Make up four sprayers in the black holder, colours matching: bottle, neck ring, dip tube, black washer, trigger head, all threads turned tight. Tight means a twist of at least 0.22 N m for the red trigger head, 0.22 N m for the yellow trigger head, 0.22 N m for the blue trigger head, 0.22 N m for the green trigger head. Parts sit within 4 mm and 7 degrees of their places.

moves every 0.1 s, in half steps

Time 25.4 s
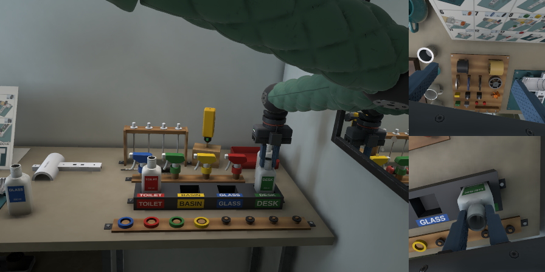C521 R557614495500600500599500510036e572517375 L260572515500600500600500491110e210521398

hold
hold
R500488497
R500474497
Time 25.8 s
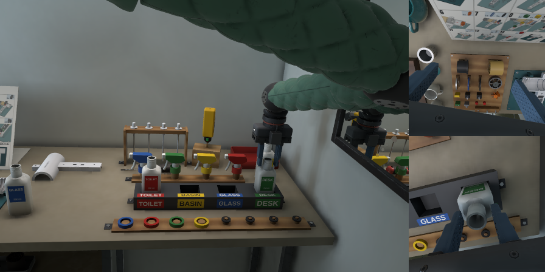C521 R557613495500600500599500510042e572516375 L261572515500600500600500491110e210521398

R501460502
R503452510
R505454534500498500503
R511462566500496500500
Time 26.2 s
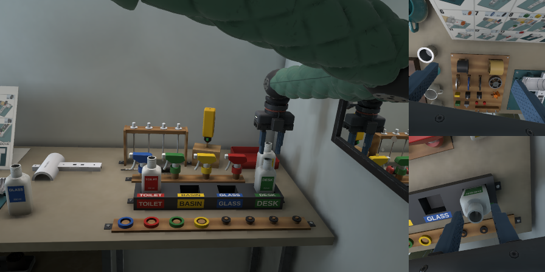C521 R558605498500600500599500511042e572514376 L260572515500600500600500491110e210521398

R516472590500496500500e460520594
R517480601500496500500e449520607
R519486603500494500500e442520610
R518492596
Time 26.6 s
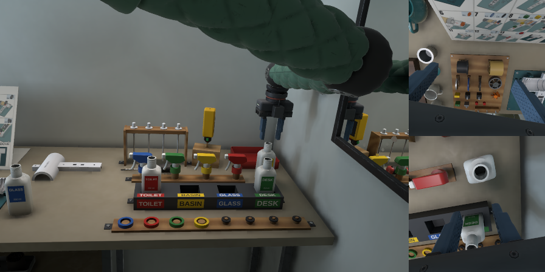C521 R562601522499600500599501515045e563518395 L261572515500600500600500491110e211521398

R517496577500496497500
R509504550500494497500
R506510525
R505510506502498499500
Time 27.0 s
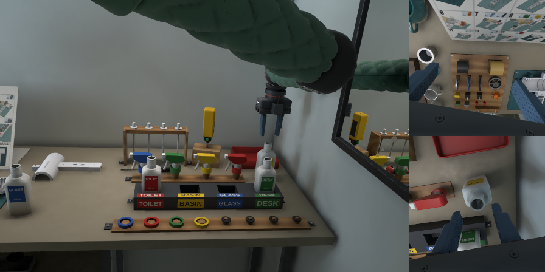C521 R564603533500600499598500518045e555520408 L260572515500600500600500491110e210521397

R502508499
R500506497
hold
hold
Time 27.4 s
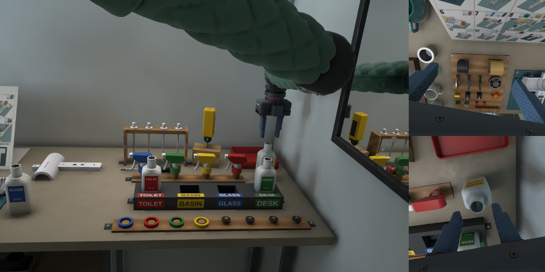C521 R564604533500600500598500518045e554521408 L260572515500600500600500491110e210521397

hold
hold
hold
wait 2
R502498496
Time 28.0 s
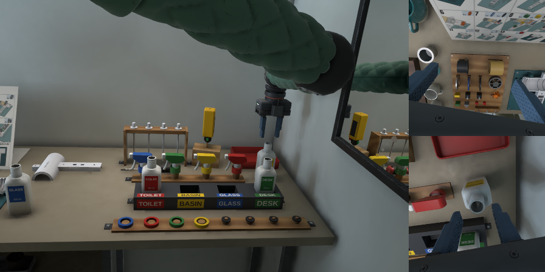C521 R564604533500600500598500518045e554521408 L260572515500600500600500491110e210521397

hold
hold
hold
R499514496500502500500
R499534496500504500500
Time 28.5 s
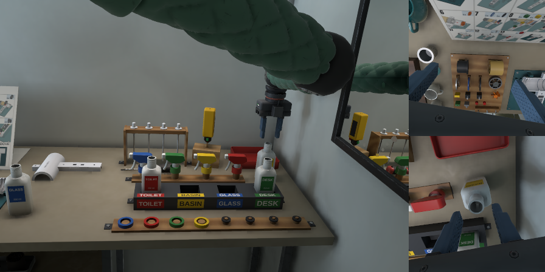C521 R564605533500600500598500517045e554521408 L260572515500600500600500491110e210521397

R499546496
R500548497
R500536497
R500514497
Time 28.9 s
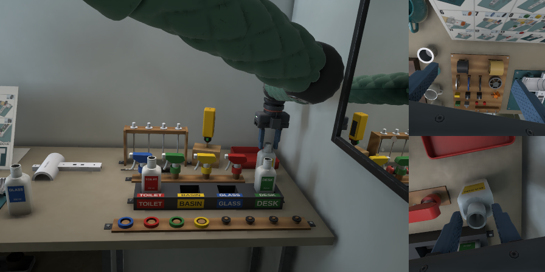C521 R564615532500600499599500516045e551526410 L260572515500600500600500491110e210521397

R500502497
hold
hold
R499498498500500500479
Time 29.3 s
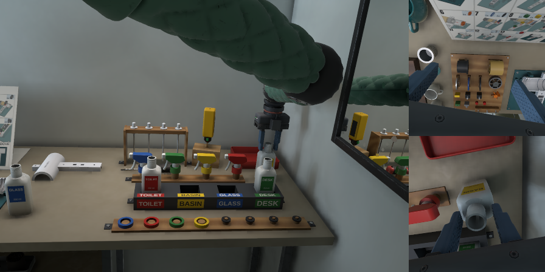C521 R564616532500600500599500516045e551526410 L260572515500600500600500491110e210521397

R499498498
hold
hold
hold
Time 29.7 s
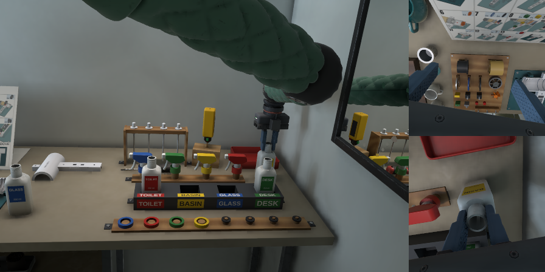C521 R564616533500600499599500516027e551526410 L260572515500600500600500491110e210521397

hold
R500494497503500500497
R500480497
R499460496500500500500
